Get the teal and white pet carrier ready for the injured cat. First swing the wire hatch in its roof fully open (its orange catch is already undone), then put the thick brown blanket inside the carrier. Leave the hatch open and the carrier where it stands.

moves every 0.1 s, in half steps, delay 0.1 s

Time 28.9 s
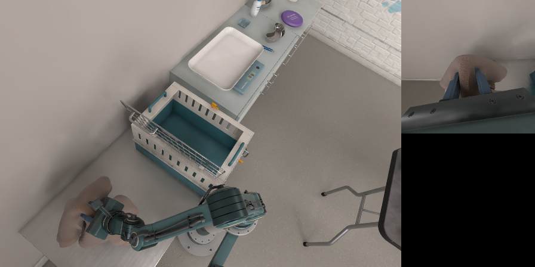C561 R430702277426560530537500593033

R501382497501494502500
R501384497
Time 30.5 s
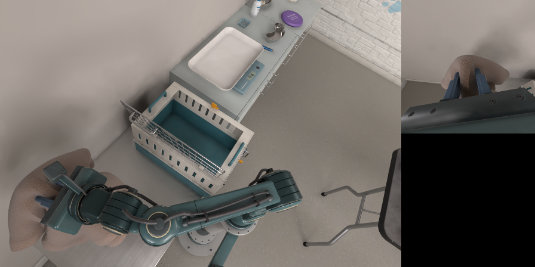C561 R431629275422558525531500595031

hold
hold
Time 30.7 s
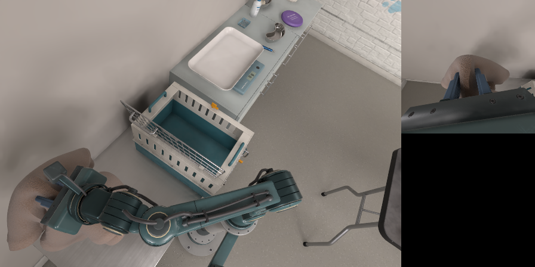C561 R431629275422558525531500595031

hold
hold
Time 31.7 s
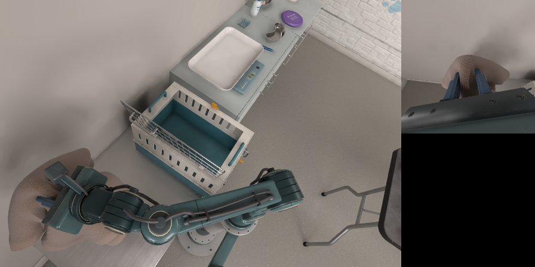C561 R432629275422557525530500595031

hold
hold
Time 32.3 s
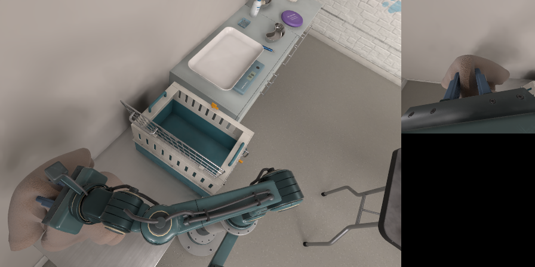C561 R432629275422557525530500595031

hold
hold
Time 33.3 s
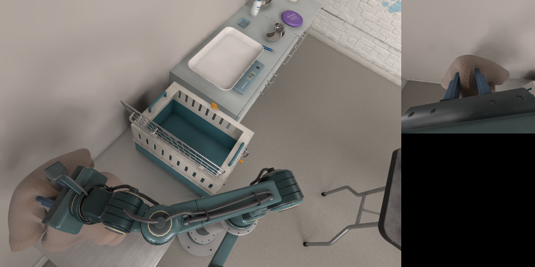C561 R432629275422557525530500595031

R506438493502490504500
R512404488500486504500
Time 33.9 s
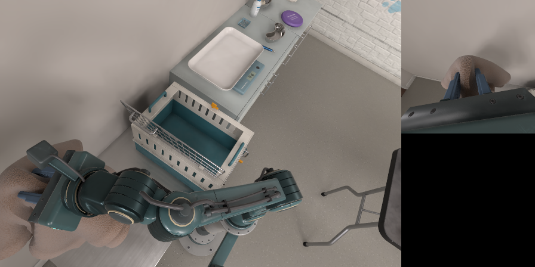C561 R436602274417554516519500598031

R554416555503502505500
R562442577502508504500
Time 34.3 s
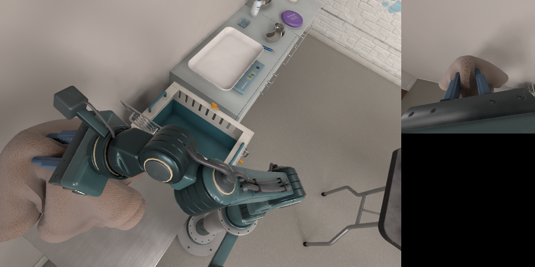C561 R448589288417552519523500597031

R569492603501520502500
R571498606501522502500
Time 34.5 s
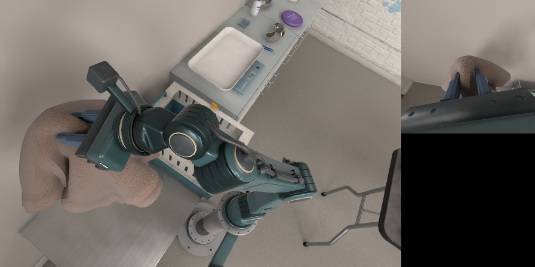C561 R454588298418551525529500596031

R570500604500522500500
R570500604500522500500
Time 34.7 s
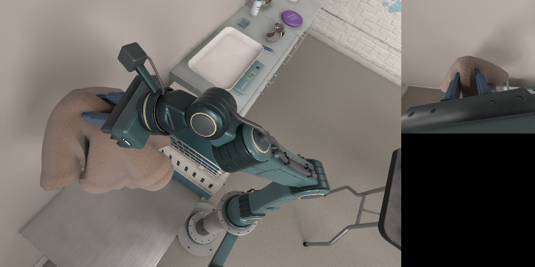C561 R461588308420551530535500594030

R569500607498524501500
R570500604498524501490
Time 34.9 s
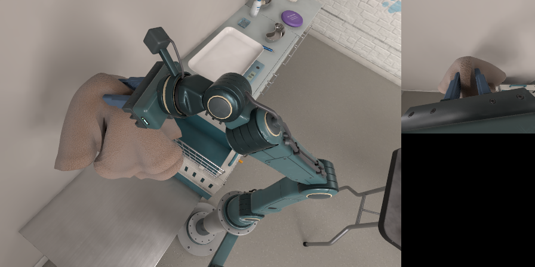C561 R468588318422551536542500591030

R569500603500522500500
R568498601501522502500
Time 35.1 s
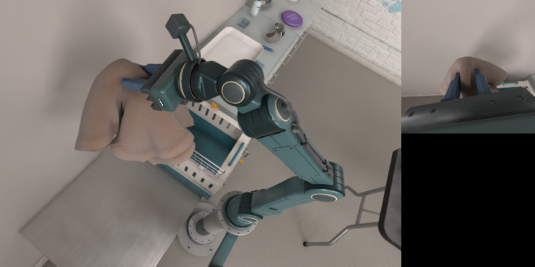C561 R475588328425552541548500588030

R565498598501522502500
R564498596500522500500
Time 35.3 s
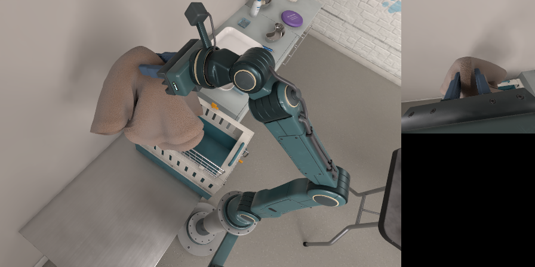C561 R481588338428551546554500584029

R567498597500520500500
R569498598500520500500
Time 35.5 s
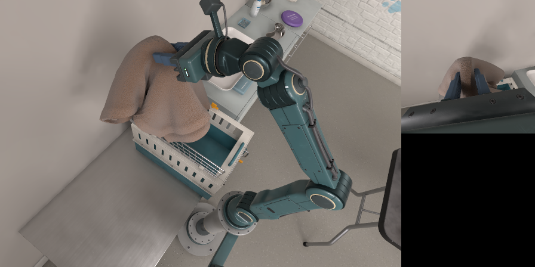C561 R488588347431552551559500581029

R570500600500522500500
R571508602500524500500
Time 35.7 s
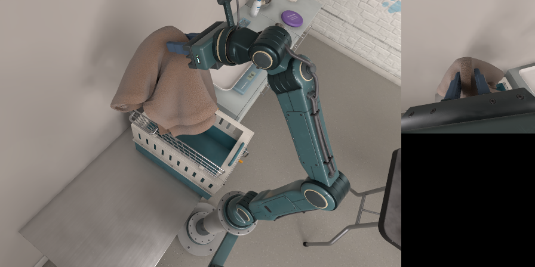C561 R495589357434552555564500577029

R573520601500524500500
R570538591500520500500
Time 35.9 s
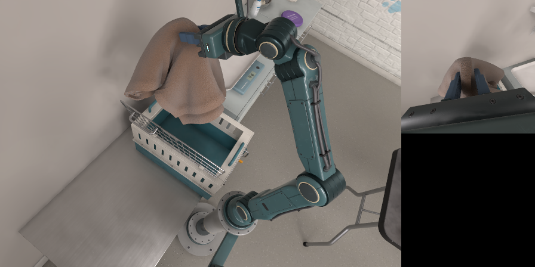C561 R502590367439552560570500572028

R564558583499516498500
R556578565497512499500
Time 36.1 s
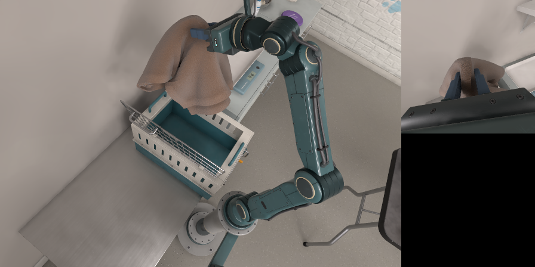C561 R508596375442552562573500568028

R546596547497508497490
R535608528497502497500
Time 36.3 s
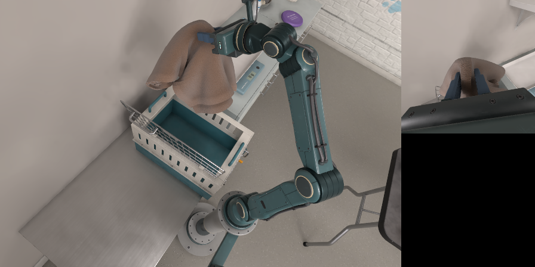C561 R513605380444553563575500566028

R524614513497498497500
R514616502497496497500
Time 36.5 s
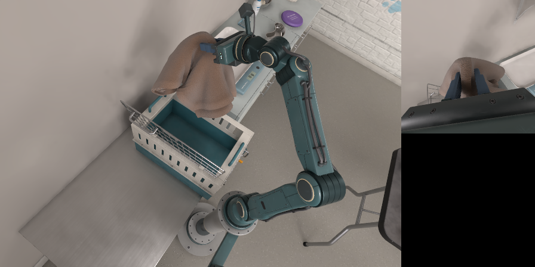C561 R515617382443555562574500567028

R511618495497496497500
R509618491496494495500
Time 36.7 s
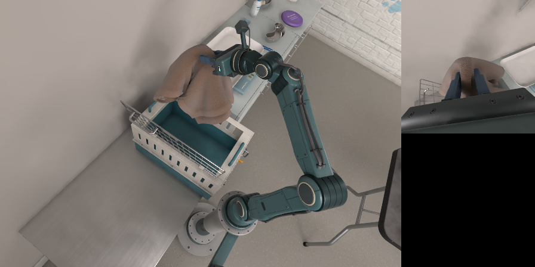C561 R516629382443556560573500569028

R509616491496494495500
R507616492497492497500
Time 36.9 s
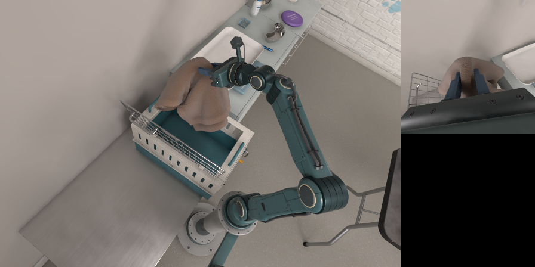C561 R517641381443557558571500570028

R507618492497492497500
R509620491496492495500
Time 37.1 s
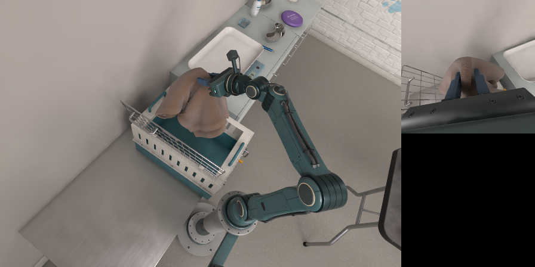C561 R518653380442558557570500572028

R507620492496492495500
R507618492496492495500
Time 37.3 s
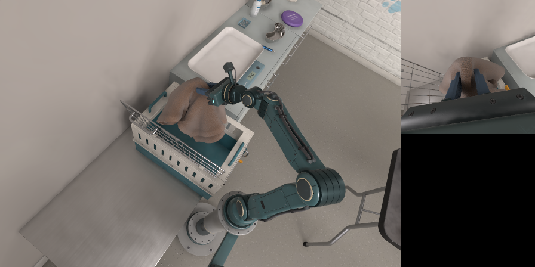C561 R519665380442560555568500573027

R506616493496492495500
R504616494495494494500
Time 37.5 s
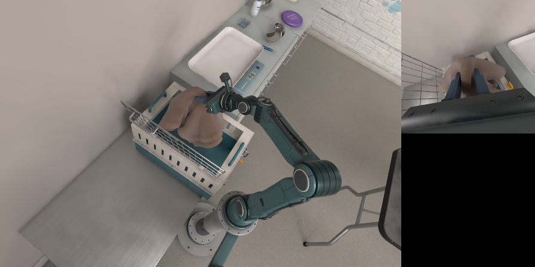C561 R520677379441562552567500575027

R503616497492498493500
R501616497492498493500
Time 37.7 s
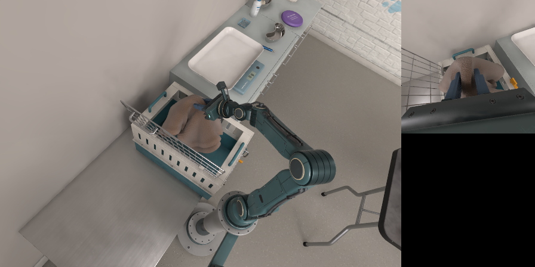C561 R520688379443564551566500575027

R502614499492498493500
R501616497492498493500
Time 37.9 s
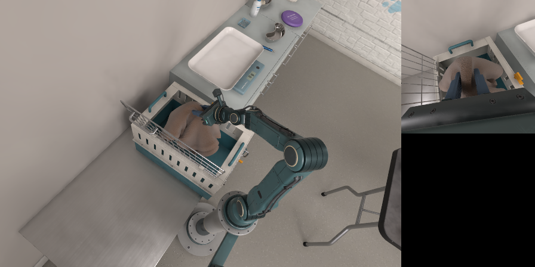C561 R520700379444567549566500575027

R501614497494500492500
R501614497494500492500
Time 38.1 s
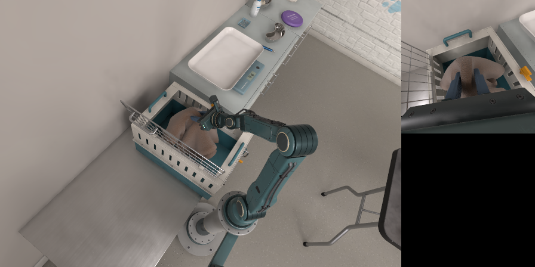C561 R520712379446570547566500575027

R501612497492498493500
R504610498492498493500
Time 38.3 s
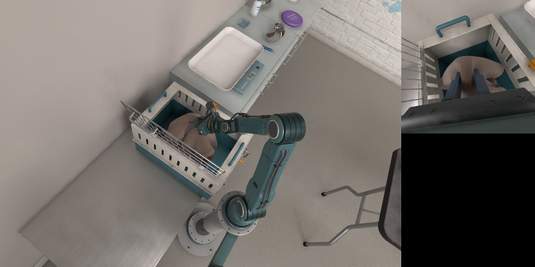C561 R520723379448572546566500575027

R504610498495500494500
R501606497496500495500
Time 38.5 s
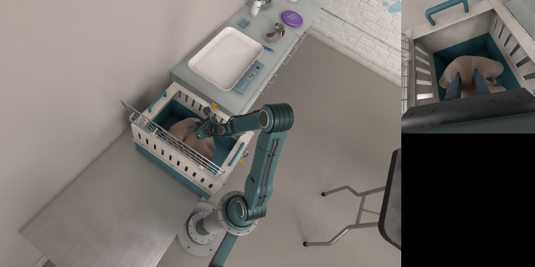C561 R520734378449574544566500575027

R501604497496500495500
R502604499496498495500
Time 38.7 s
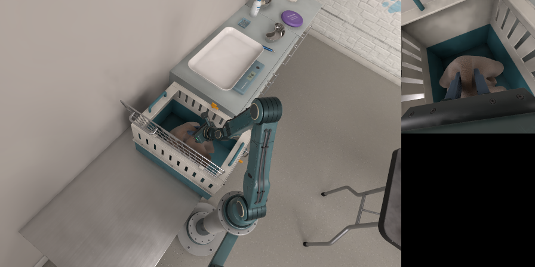C561 R520745378451575543566500575027

R502604499496498495500
R501602497496500495500
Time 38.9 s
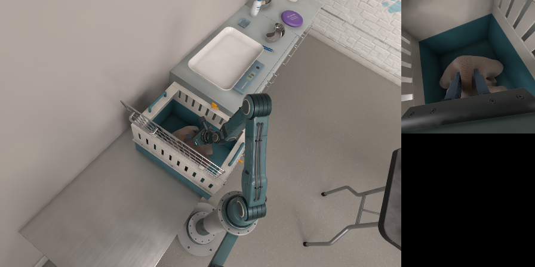C561 R521756378452577542566500575027

R499596498
R501582497498500496500
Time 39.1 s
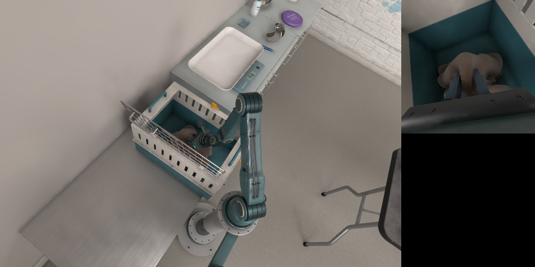C561 R520766378453578542566500575027

R502562499
R502536499497498497500
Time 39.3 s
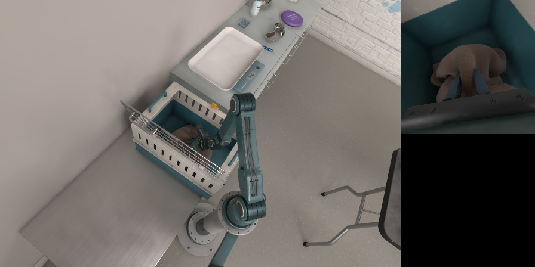C561 R520772378453578541566500575027

hold
R502504499499500498500
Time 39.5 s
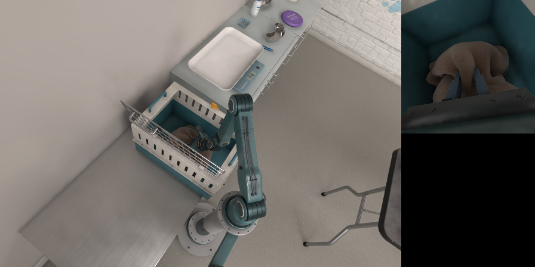C561 R521774378453579540565500576027

hold
hold
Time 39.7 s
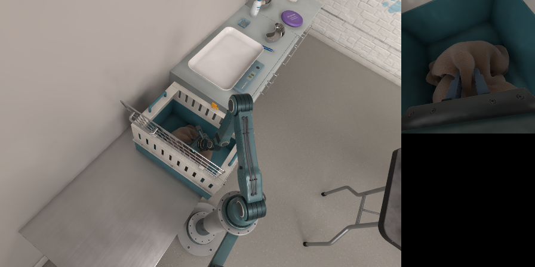C561 R521774378454579541566500575027

R500502500500500500540
R500502500500500500540
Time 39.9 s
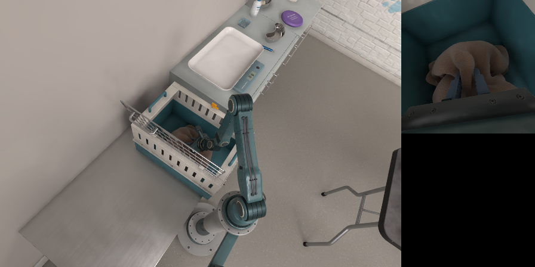C561 R521774378454579541566500575027

R500502500500500500540
R500500500500500500540
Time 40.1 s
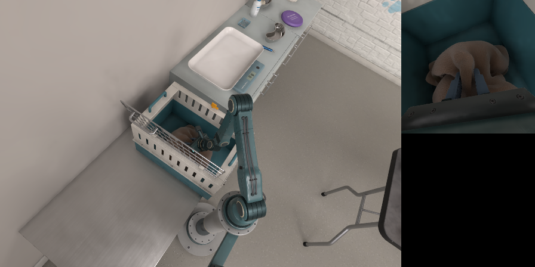C561 R521774378453579541566500575027

R500500500500500500540
R500500500499500498532
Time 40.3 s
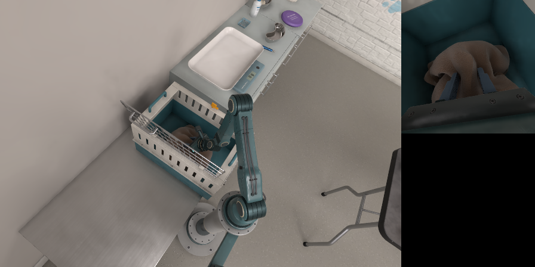C561 R521774378453578541566500575064

hold
hold
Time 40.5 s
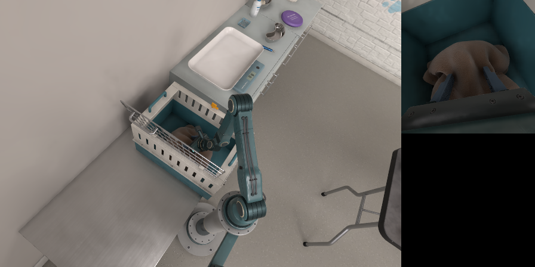C561 R521774378454579541566500575075

R500496500
R500476500501500502500
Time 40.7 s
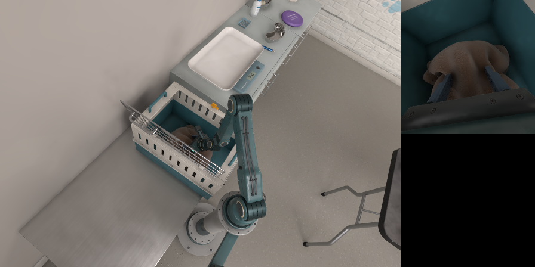C561 R521774378454579541566500575075

R500450500
R498416501502500504500
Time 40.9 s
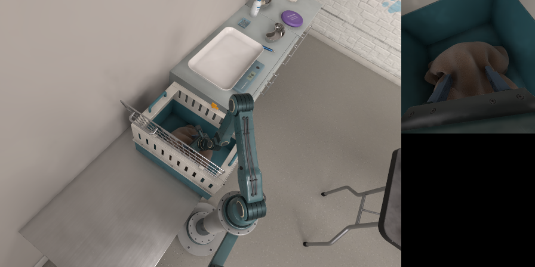C561 R521770378453578541566500575075

R498392501
R500380500503500503500
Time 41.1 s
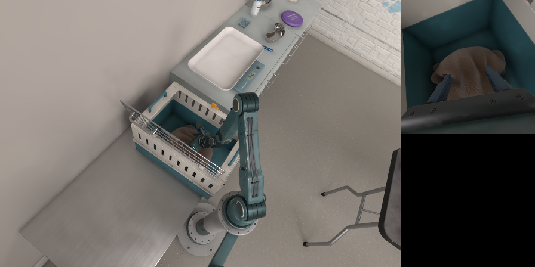C561 R520759378453578541566500575075

R500378500504500505500
R502378499505500506500
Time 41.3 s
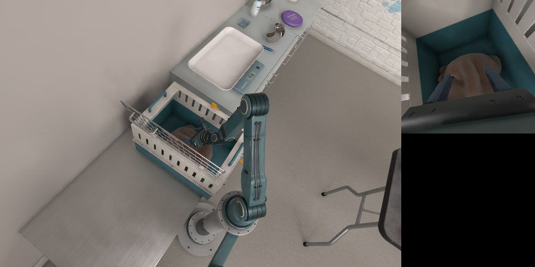C561 R520747378452577542566500575075

R504378498506500508500
R505378497509500509500
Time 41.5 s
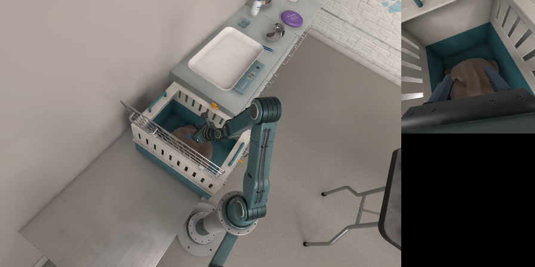C561 R521735378450574544566500575075

R506378495509498511500
R508378494511500515500
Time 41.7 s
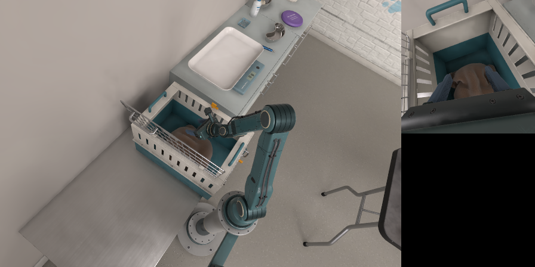C561 R522722377447571546566500575075

R511378495513500514500
R513382494514500516500
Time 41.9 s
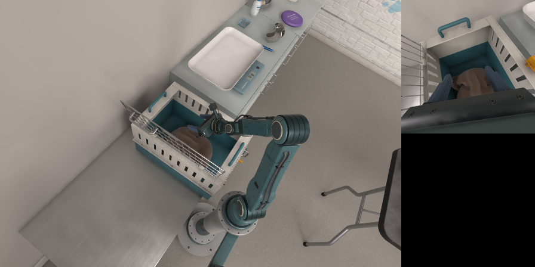C561 R523710377444566549566500575075

R511392495513500514500
R508414494509500511500
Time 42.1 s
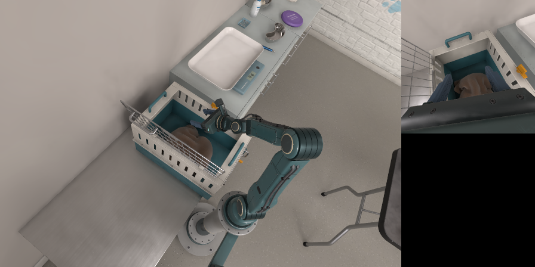C561 R524699376440561552566500575075

R505438496506500508500
R502470499
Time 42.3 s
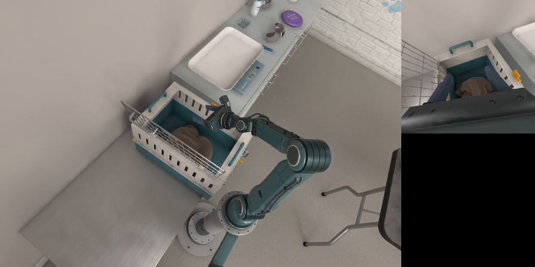C561 R525692376439558553566500575075

R500490500
hold
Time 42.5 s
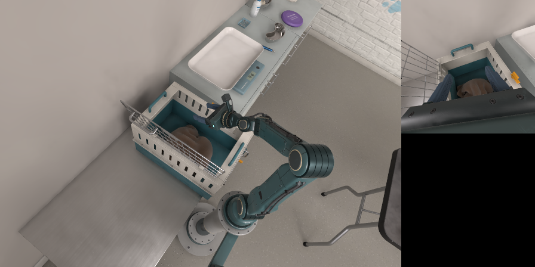C561 R525691376438558554566500575075

R500500500
hold
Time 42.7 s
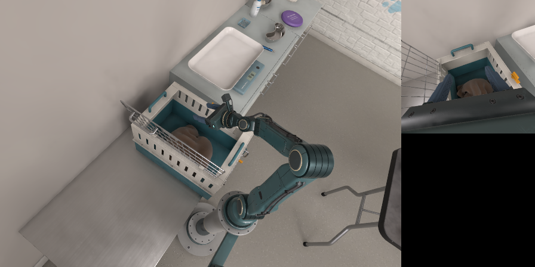C561 R525691376438558554566500575075

hold
hold
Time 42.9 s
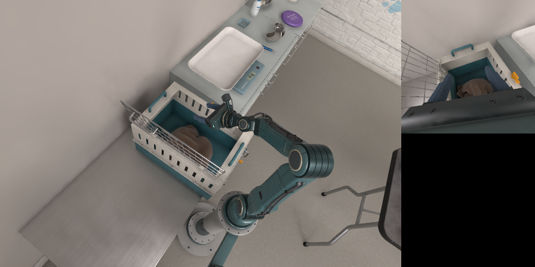C561 R525691376438558554566500575075

hold
hold
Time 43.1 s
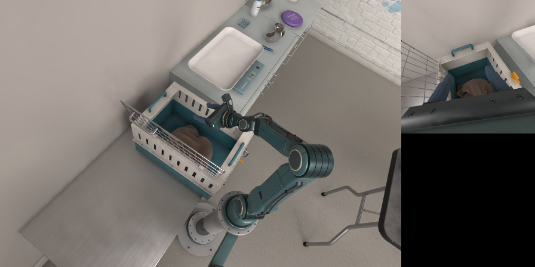C561 R525691376438558554566500575075

hold
hold
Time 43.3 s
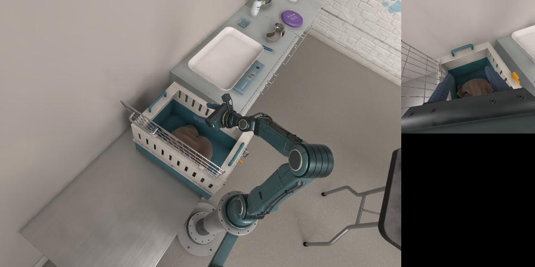C561 R525691376438558554566500575075

done
